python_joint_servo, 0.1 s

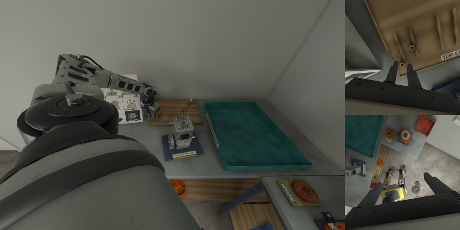R joints 159 38 -121 91 -39 107 -135, 346 -208 541, 0 0 -100, 0 -100 0, 110. L joints 71 90 -107 83 93 -51 15, 314 579 41, 7 3 -100, 37 -93 0, 25. Torso joints 471. Base. Head 53 42. Camera 91 67 550, 45 59 -67, 80 -60 0
right.servo_j([2.778, 0.664, -2.120, 1.585, -0.685, 1.870, -2.350])
right.gripper.move(0.110)
left.servo_j([1.248, 1.569, -1.861, 1.456, 1.624, -0.887, 0.262])
left.gripper.move(0.025)
torso.move(0.471)
base.move(0.000, 0.000, 0.000)
head.move(0.924, 0.734)

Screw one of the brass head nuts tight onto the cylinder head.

left.servo_j([1.233, 1.554, -1.871, 1.440, 1.635, -0.863, 0.251])
